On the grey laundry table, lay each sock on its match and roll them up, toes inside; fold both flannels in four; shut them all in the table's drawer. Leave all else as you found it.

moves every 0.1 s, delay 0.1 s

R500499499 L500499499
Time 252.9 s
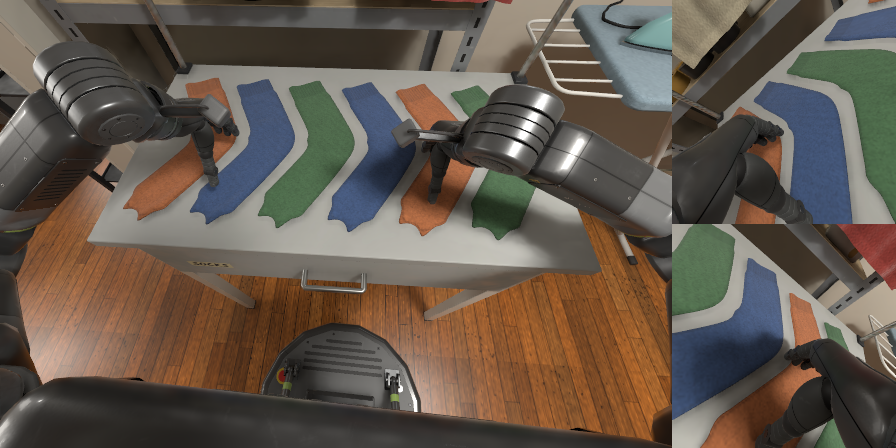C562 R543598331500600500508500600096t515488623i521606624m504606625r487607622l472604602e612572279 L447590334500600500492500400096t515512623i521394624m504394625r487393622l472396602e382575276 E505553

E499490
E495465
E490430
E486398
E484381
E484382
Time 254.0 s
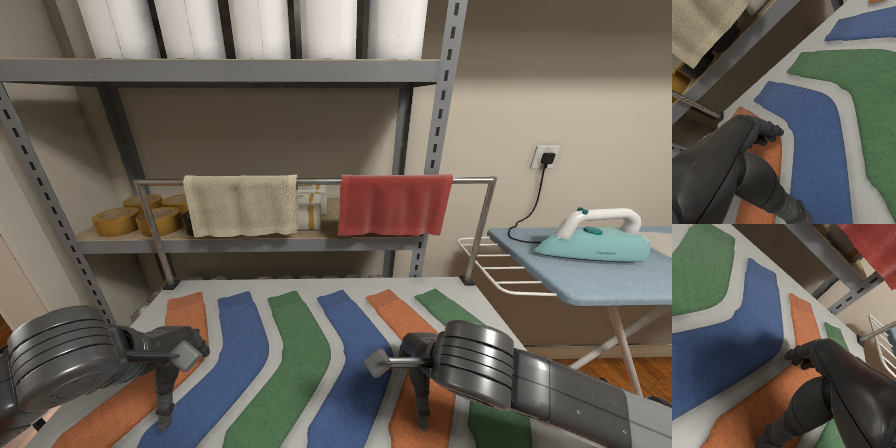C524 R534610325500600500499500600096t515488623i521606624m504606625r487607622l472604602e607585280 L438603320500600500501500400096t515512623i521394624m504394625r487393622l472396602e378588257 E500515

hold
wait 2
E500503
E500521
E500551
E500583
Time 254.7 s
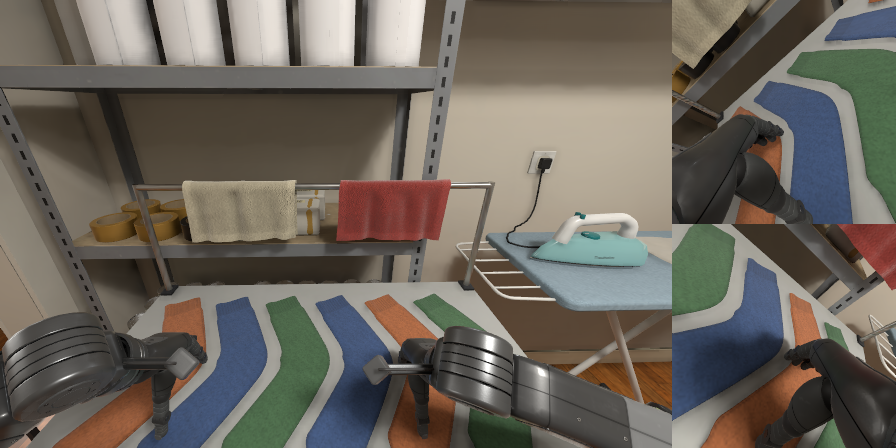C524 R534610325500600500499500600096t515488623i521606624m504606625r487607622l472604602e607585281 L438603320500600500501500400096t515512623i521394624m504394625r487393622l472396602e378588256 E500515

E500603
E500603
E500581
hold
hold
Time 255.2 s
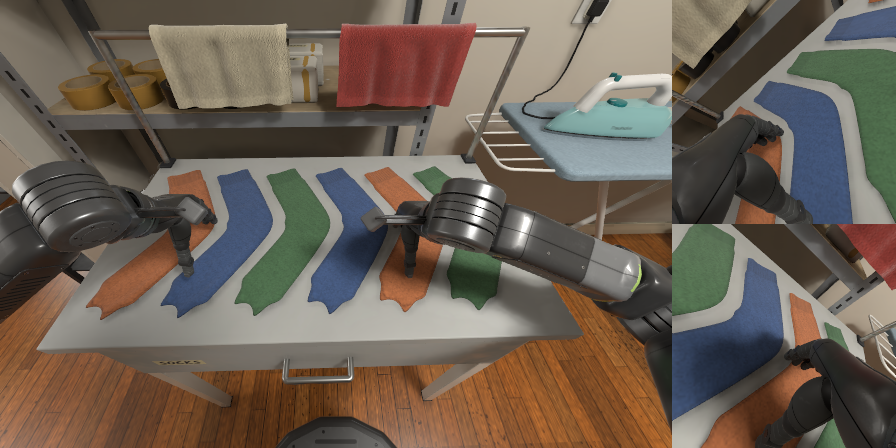C550 R533601331500600500499500600096t515488623i521606624m504606625r487607622l472604602e607576286 L438593325500600500502500400096t515512623i521394624m504394625r487393622l472396602e378578261 E500541

hold
hold
hold
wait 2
R499493504500499500500t500505501i500495501m500495500r500495500l500497502 L508497498500502500500t500495501i500505501m500505500r500505500l500503502
R498488510500497500500t500510501i500490501m500489500r500490500l500492504 L515496496500503500500t500490501i500510501m500511500r500511500l500508504
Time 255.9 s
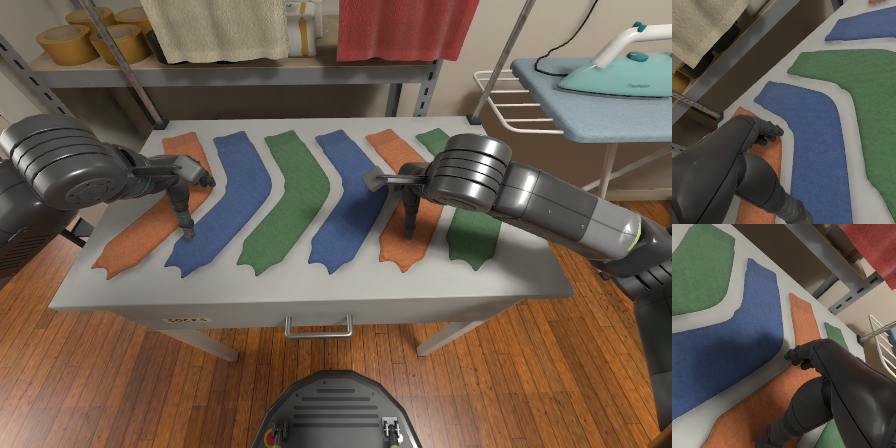C554 R533600332500600500499500600096t515488623i521606624m504606625r487607622l472604602e607574287 L438592326500600500502500400096t515512623i521394624m504394625r487393622l472396602e378577262 E500546

R496483516500496500500t500511501i500487501m500488500r500488500l500491504 L522495495500505500500t500489501i500513501m500512500r500512500l500509504
R494484518500495500500t500513500i500488500m500488500r500488500l501492504 L525495494500505500500t500487500i500512500m500512500r500512500l501508504
R492487520501494500500t500512500i500489500m500488500r500488500l501494503 L527495494501506500500t500488500i500511500m500512500r500512500l501506503
R490492522501493500500i500497500m500498500r500494500l500494502 L529496493501507500500i500503500m500502500r500506500l500506502
R487495524500493500500t500502500i500499500m500499500r500499500 L531497493500508500500t500498500i500501500m500501500r500501500
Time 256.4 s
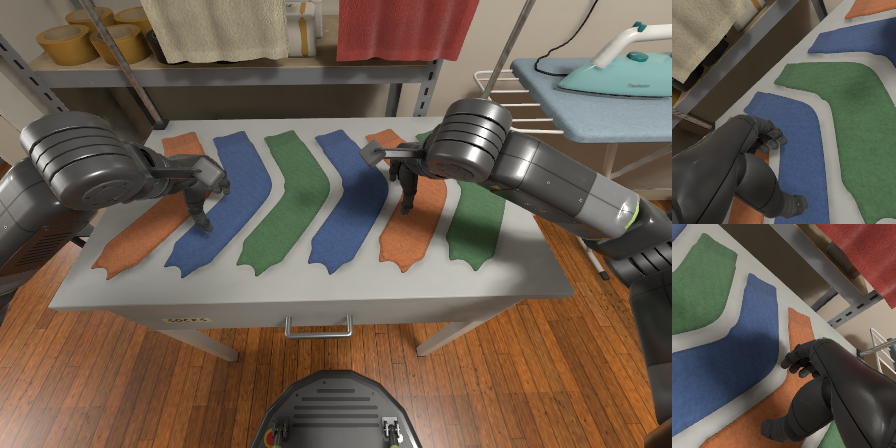C554 R531594339500600500492500600068t515505624i521587626m504589625r488589622l472593608e604571291 L447591325500600500494500400067t515495624i521413626m504411625r488411622l472407608e383579269 E500546

R484495526500492500500t500503500i500499500m500499500r500498500l500497500 L534497492500508500500t500497500i500501500m500501500r500502500l500503500
R481496528500492501500t501516499i500491500m500494500l500500499 L536497492500508500500t501485499i500509500m500506500r500502500l500500499e518495524
R479496529501491501500t500501500i500499500m500498500r500498500l499503499 L536497492500508500500t500499500i500501500m500502500l499497499e517492523
R477497529501491500500i500501500m500498500l499503499 L536498492500508500500i500499500m500501500l499497499e520494522
R476496530501491500500 L537499491500509500500e521495521
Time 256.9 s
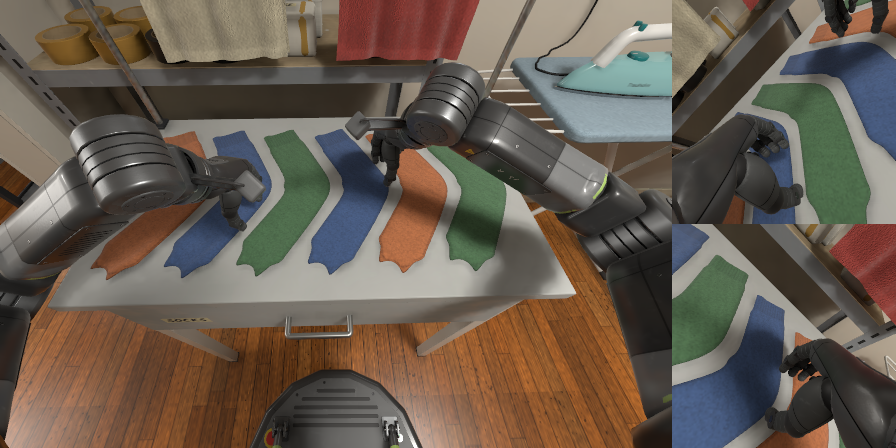C554 R523592352500600499479501598051t516517624i521581626m504584625r488585622l473584611e596569297 L463589321500600500482500402051t516483624i521419626m504416625r488415622l474416611e391579280 E500546

R476497530500492500500 L537501491500509500500e520492521
R476498530500492501500 L536501492500508500500e521494519
R478498529501492500500t500499500 L535503493500508500500t500501500e524501517
R480498528501492500500 L534503492500508500500
R483499527501493500500 L532505492500507499500
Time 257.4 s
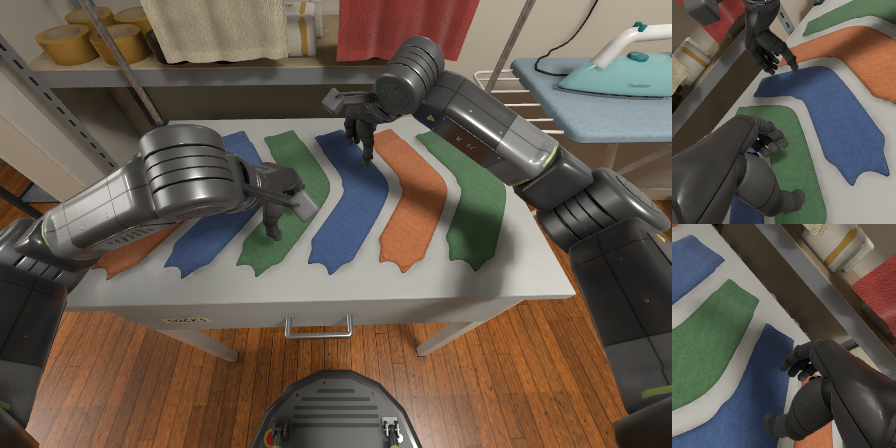C554 R511591367500600499465501594059t515510624i521584626m504584625r488585622l473583611e583566303 L481590318499600500468500405060t515490624i521416626m504415625r488415622l473417611e402577289 E500546

R484501526501494501500 L531504493500507499500
R486503524501495501500 L529505494500506500500
R488505522501496500500 L526505494500506500500
R490505519501496500500 L523505494500505500500
R492505516 L519504495500505499500
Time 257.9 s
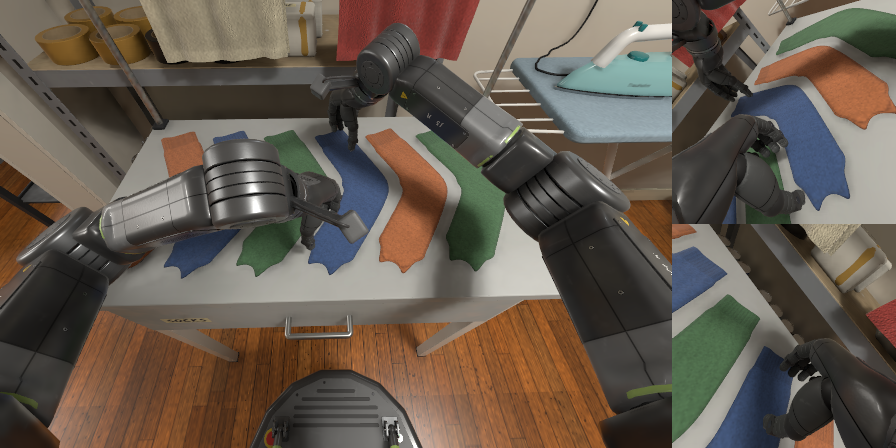C554 R503593379500600499456500590060t515510624i521584626m504584625r488585622l473583611e572563307 L495593315499600500458500409060t515490624i521416626m504415625r488415622l473417611e414579295 E500546

R495502509 L511502497
R498500504 L505500498
R500499500500499500500
hold
hold
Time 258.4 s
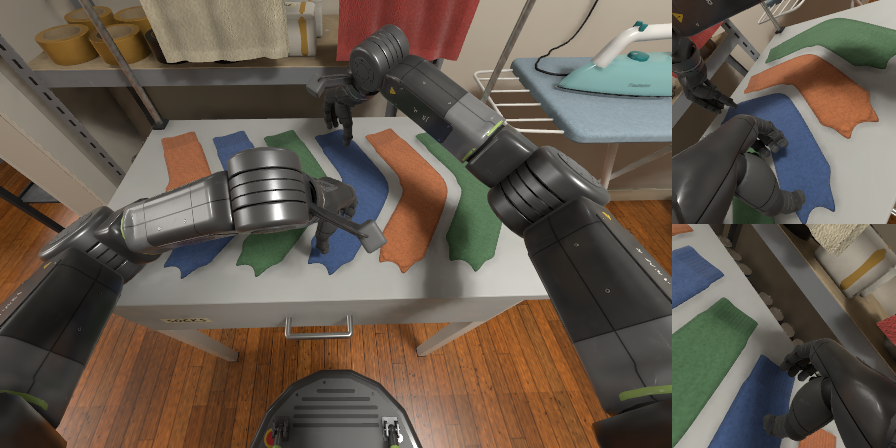C554 R501594384500600500453500589060t515510624i521584626m504584625r488585622l473583611e567562308 L500594314500600500454500411060t515490624i521416626m504415625r488415622l473417611e417580296 E500546

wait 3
R500498498 L500498498
R500497498
hold
L500499499
hold
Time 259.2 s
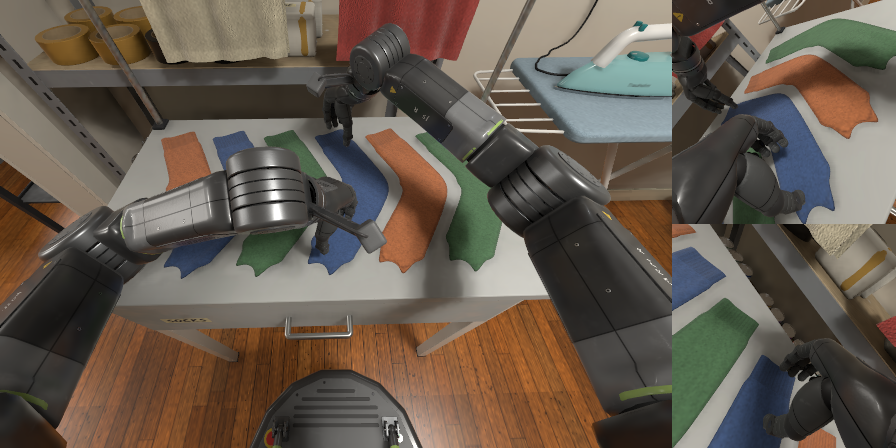C554 R501594384500600500453500588060t515510624i521584626m504584625r488585622l473583611e567562308 L500594314500600500454500411060t515490624i521416626m504415625r488415622l473417611e417580296 E500546

hold
R501501499 L500501499
R501504498 L500504499
R500506498e502500500 L500506499
R500507499e502498500 L500507499
R500507500 L500508499
R501508499 L500508499
